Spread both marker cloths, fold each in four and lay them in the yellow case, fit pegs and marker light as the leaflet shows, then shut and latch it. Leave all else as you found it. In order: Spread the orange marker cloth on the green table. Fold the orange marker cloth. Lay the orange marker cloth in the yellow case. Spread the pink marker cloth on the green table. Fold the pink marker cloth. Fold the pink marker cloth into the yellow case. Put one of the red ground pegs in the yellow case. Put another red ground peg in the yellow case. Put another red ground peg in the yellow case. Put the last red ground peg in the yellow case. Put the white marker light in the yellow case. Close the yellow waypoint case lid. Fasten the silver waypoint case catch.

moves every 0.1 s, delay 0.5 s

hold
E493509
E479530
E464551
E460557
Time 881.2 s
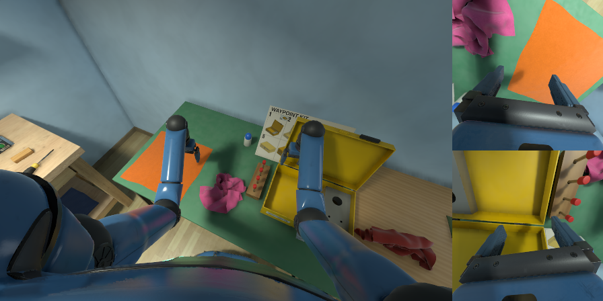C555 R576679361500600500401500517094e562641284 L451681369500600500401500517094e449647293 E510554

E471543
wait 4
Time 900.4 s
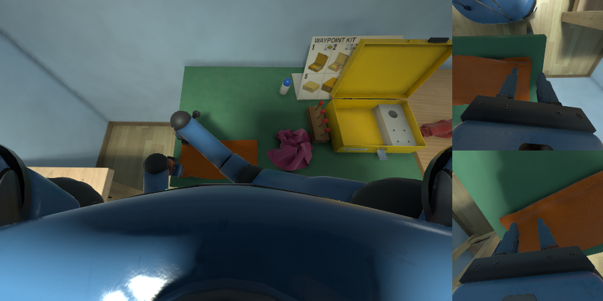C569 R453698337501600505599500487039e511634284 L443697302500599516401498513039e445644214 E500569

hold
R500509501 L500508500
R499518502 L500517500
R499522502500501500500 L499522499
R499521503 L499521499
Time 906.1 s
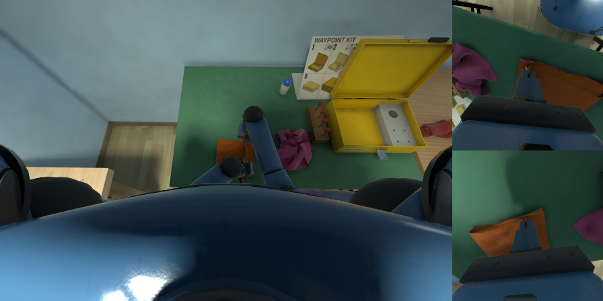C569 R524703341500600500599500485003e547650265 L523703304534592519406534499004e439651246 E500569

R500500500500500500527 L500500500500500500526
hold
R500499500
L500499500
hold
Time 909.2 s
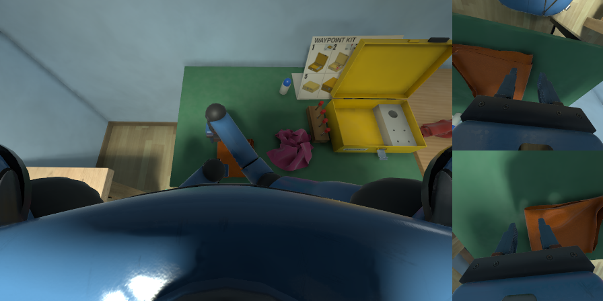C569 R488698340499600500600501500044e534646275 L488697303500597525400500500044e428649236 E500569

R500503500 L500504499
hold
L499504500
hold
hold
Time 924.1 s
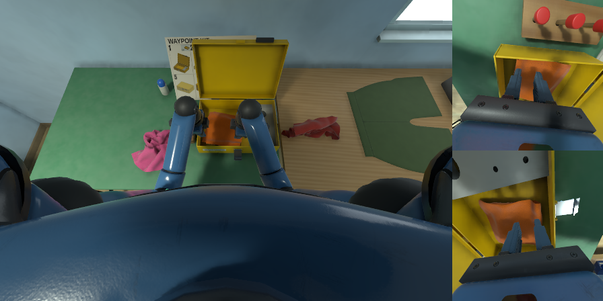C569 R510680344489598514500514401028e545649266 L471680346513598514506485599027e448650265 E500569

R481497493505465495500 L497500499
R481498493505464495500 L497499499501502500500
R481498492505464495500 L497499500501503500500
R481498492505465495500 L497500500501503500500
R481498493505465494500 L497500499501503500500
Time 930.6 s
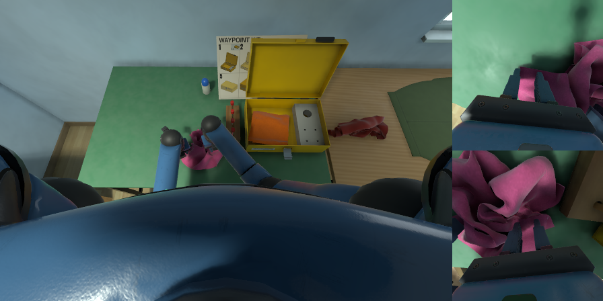C569 R484708333500600500595500532026e534647272 L444709328493599513589500545031e444651240 E500569

hold
hold
L500503499
L500502499
R500502500 L500501499
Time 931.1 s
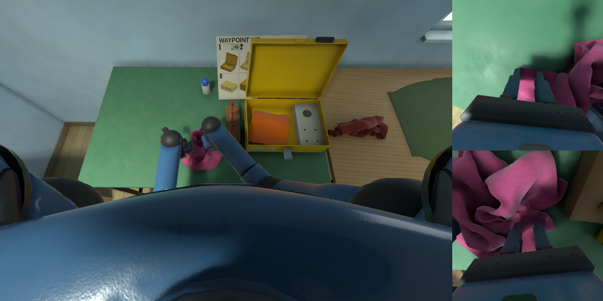C569 R483708334500600500595500532026e534647272 L443709328493599514589500545031e444651240 E500569

hold
hold
R500502500500500500497 L500501499500500500497
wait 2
L500501500
R501503500499500499497 L500500500499500500497
hold
R501502500500500500497 L500501500500500500497
hold
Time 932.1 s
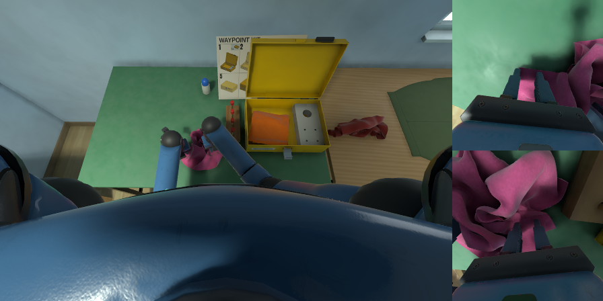C569 R483708334500600500595500532026e534647272 L444709328493599514589500545029e444651240 E500569

R501503499500500499497 L500501500500500500497
hold
R501503500499500499497 L500501501500500499497
hold
R502503500500500500497 L500501500500500500497
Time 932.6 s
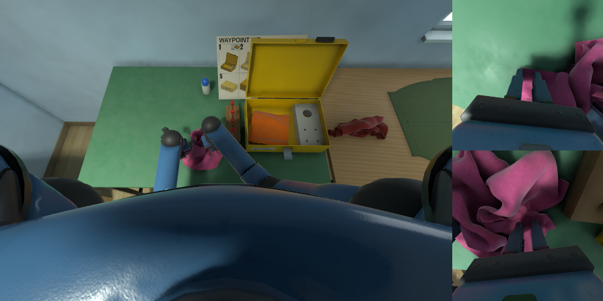C569 R483708334499600500595501532019e534647272 L444709327493599513589500545023e444651240 E500569

hold
R501503499500500499497 L500501500500500500497
hold
R501503500499500500497 L500501500500500500497
hold
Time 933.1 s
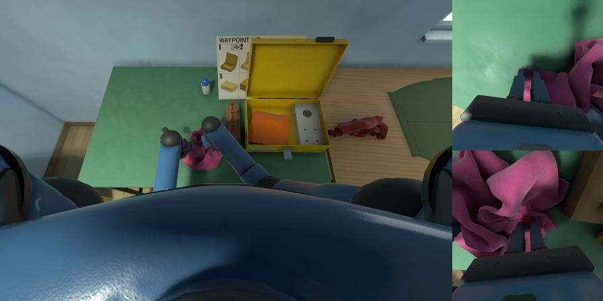C569 R483708334500600500595500532015e534647273 L444709328494599513589500545017e444651240 E500569

R501503499499500499497 L500501501500500500497
hold
R501503500500500500497 L500501500500500500497
hold
hold
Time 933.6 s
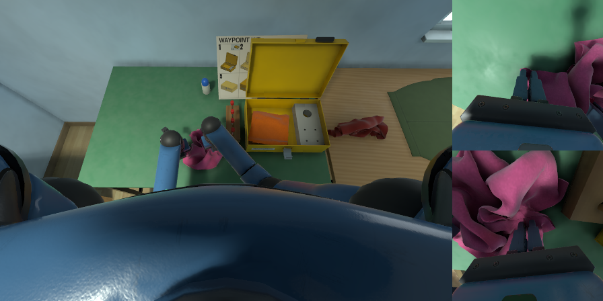C569 R483708334500600500595500532009e534647272 L444709327493599514589500545009e444651240 E500569

hold
R502497500501505499500 L499495501501497500500
R503489500502510500500 L497488502502494499500
R504478502504516501500 L495477504504491498500
R506469503507523501500 L494468505506487497500
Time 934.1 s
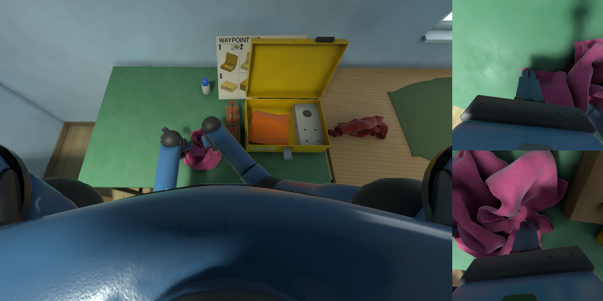C569 R483708334499600500595500532002e534647272 L444709328493599514589500545002e444651240 E500569

R507464503508527501500 L493464506506485496500
R507463503508528502500 L492463507507485495500
R508465504508529504500 L491465508507483495500
R509468505508531505500 L490468508507482495500
R510471506509532506500 L489471509508482494500
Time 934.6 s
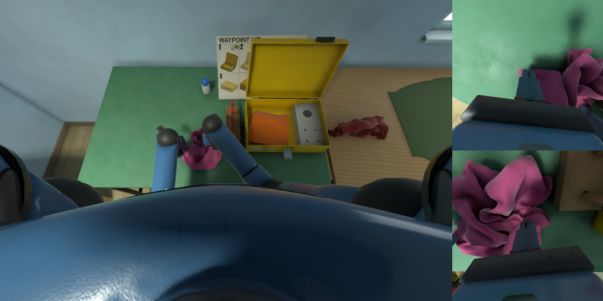C569 R485701334499600505599500513002e536647270 L442701328494598518584495555002e444650238 E500569

R511473506509532507500 L489473510508482493500
R511473506510532509500 L489473510508482492500
R511473506510532510500 L488473510508482491500
R511473505510532512500 L488473510508482491500
R511473506510532513500 L488473510507483491500
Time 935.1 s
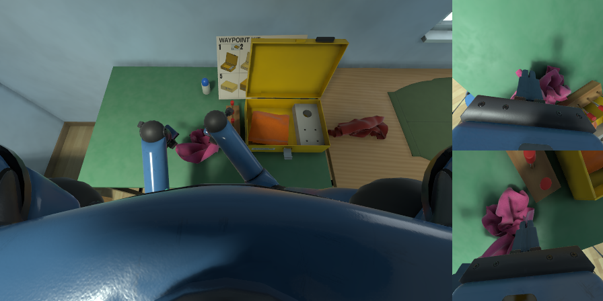C569 R490680337500597524587512453002e539649265 L436680333496595531558477578002e445650239 E500569

R510473506510530514500 L488472509507484490500
R510472506510527515500 L489472509508485490500
R508470506513520517500 L491470509510489489500
R506469506517512518500 L493467508511494487500
R504466506521504518500 L495465506513499486500
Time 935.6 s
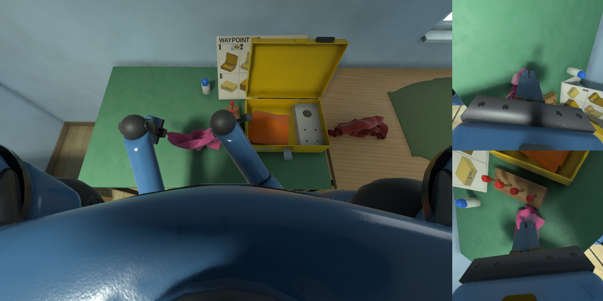C569 R496667340500592540545536418002e542650262 L430666338499590543527459587002e446651243 E500569

R503464506523498517500 L497463505515502486500
R502463505525495517500 L498462505516503486500
R502461505526495517500 L497462505516504486500
R503460504526495516500 L497462504516504486500
R503461504525495516500 L497462505516504486500
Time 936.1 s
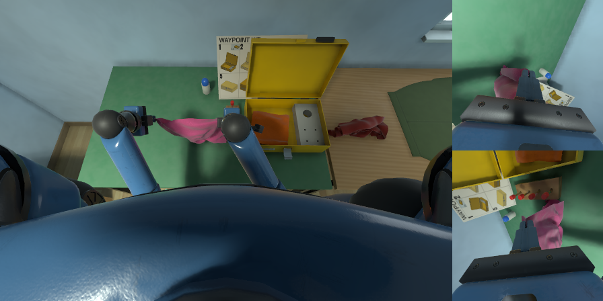C569 R500650343490577563497563423002e546651257 L425649343508580559498441581002e445651249 E500569

R503463503525496516500 L497463504515504487500
R503465502523496515500 L496465503514504488500
R503474501518497511500 L497474503511503491500
R503483501512498507500 L498484502507501494500
R501492501506499503500 L499492501504500497500
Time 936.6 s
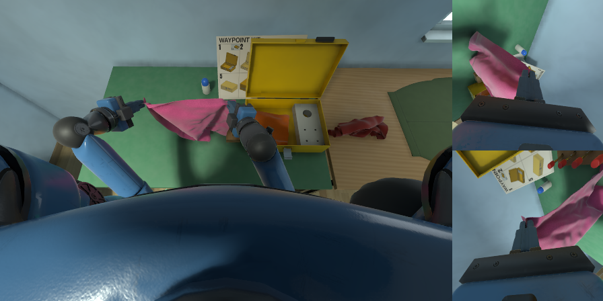C569 R502626346464529589475589461002e561650236 L423626346533550580482420558002e441651254 E500569

hold
hold
hold
hold
hold
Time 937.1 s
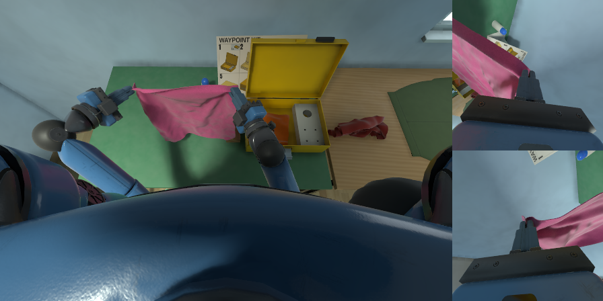C569 R503614347457496590459590485002e563648229 L422614347543530585472415544002e438651256 E500569

hold
B500501500
B498503500
B494506500
B490510500
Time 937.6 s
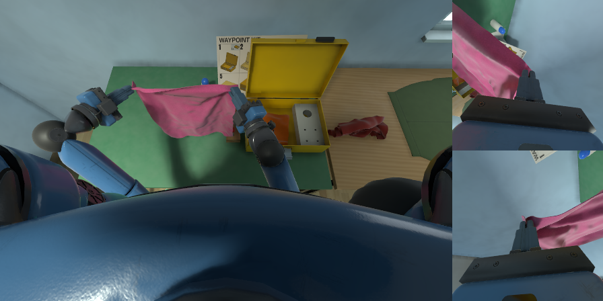C569 R503614347457496590460590485002e564648229 L422614347543530585472415544002e438651256 E500569

B486514500
B482517500
R499499498 L498499498 B479521500
B476524500
B473526500
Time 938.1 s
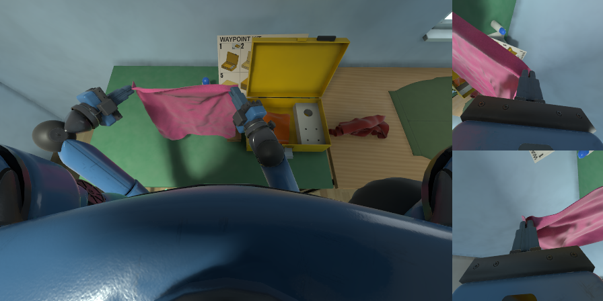C569 R503614347457496590459590485002e563648229 L422614346543530585472415544002e438651255 E500569

B471528500
B469531500
B467533500
B465535499
B464536499
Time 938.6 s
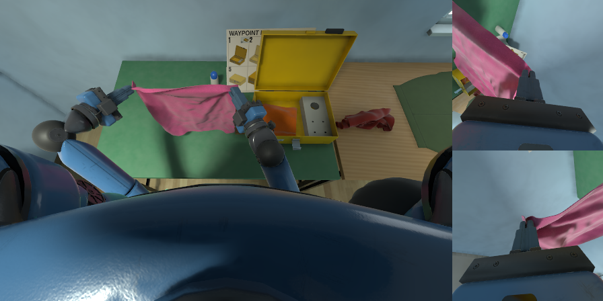C569 R503614347457496590460590485002e563648229 L422614347543530585472415544002e438651255 E500569

B464536500
B464535500
B464535500
B465535500
B467533500
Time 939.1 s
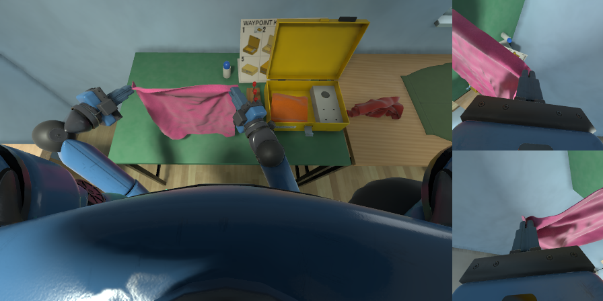C569 R503614347457496590460590485002e563648229 L422614347543530585472415544002e438651256 E500569

B468532500
B470530500
B472527500
B475524500
B478522500
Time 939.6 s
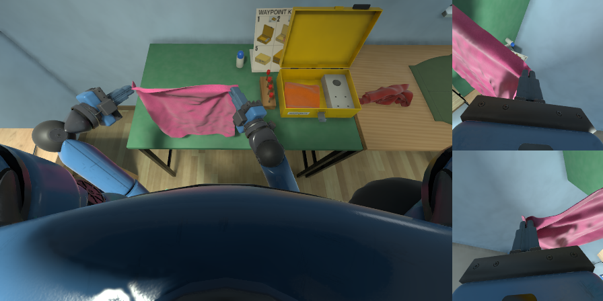C569 R503614347457496590460590485002e564648230 L422613347543530585472415544002e439651256 E500569

B482519500
B485515500
B489511500
B493507500
B496503500
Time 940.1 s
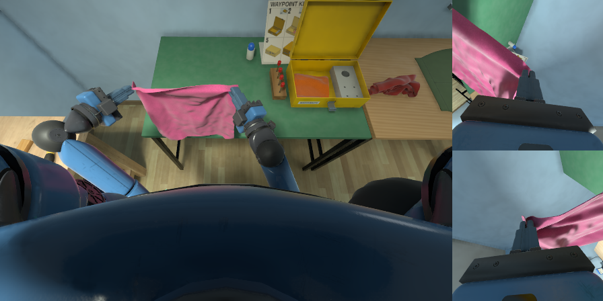C569 R503614347457496590460590485002e564648230 L422613347543530585472415544002e439651256 E500569

hold
hold
hold
hold
hold
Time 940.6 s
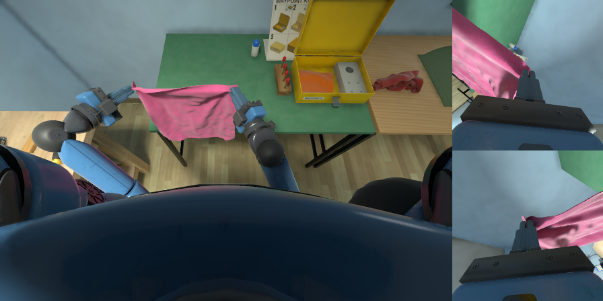C569 R503614347457496590460590485002e564648230 L422614347543530585472415544002e439651256 E500569

hold
hold
hold
R505505500497500498500 L506505500499500501500
R511512500494501496500 L512512500497499503500
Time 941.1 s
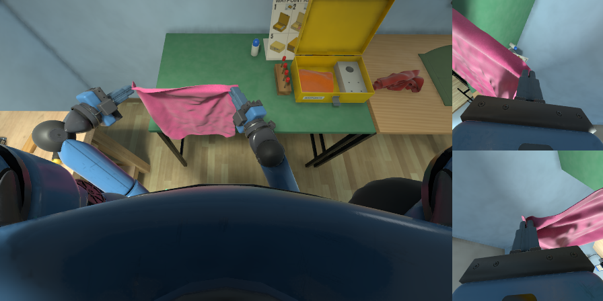C569 R503614347457496590460590485002e564648229 L422614347543530585472415544002e438651256 E500569

R520521500490502494500 L520521499495498505500
R527529500486502491500 L527529498493498506500
R531533499484502490500 L532533498492498507500
R532535499483503489500 L534535498492497508500
R532536499482503489500 L533536498492497508500
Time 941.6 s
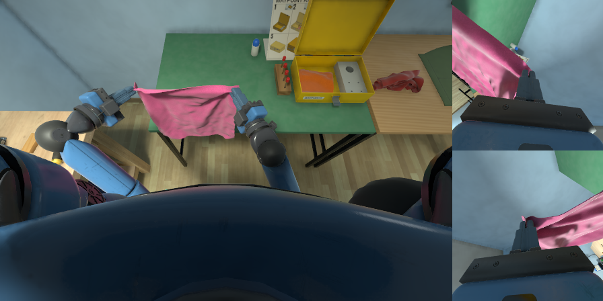C569 R505617347458501591462591481002e563648228 L425616347542533585474415546002e441651254 E500569

R532535499482503489500 L533536498492498507500
R532535499482503488500 L532536498492498507500
R531536499482503488500 L531536499491498508500
R525539500482503489500 L525539500489498508500
R517543500482503489500 L518543500487498509500
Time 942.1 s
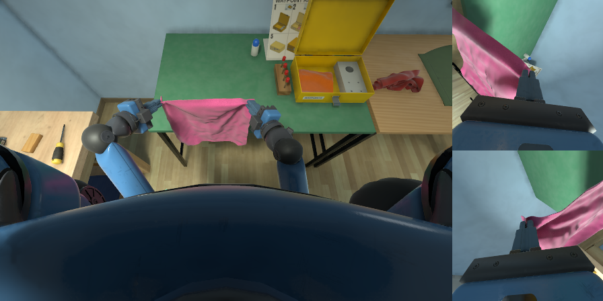C569 R522635347465536587478587455002e557647225 L442635346532550580483420557002e449650238 E500569

R509547501481502489500 L510547501484498510500
R503549502481502490500 L503550502482498510500
R500550503481502490500 L500550503481498509500
R500549505481502490500 L500549504481498509500
R500544511483502492500 L500544511483498508500
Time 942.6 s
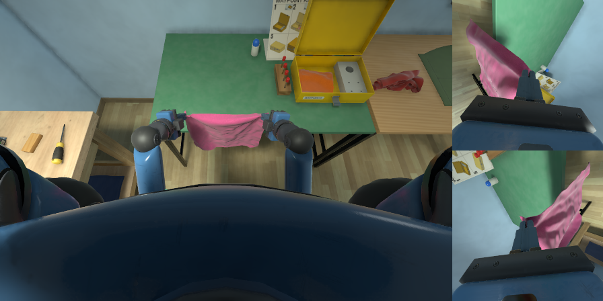C569 R537657346480569570492570429002e553649233 L457657346519569570492430571002e444649233 E500569

R500539518485501495500 L500539518485499506500
R500532525488500497500 L500532525487500503500
R500525529490500499500 L500526529489500501500
R500518524493500500500 L500517524493500500500
R500511516496500500500 L500510515496500500500
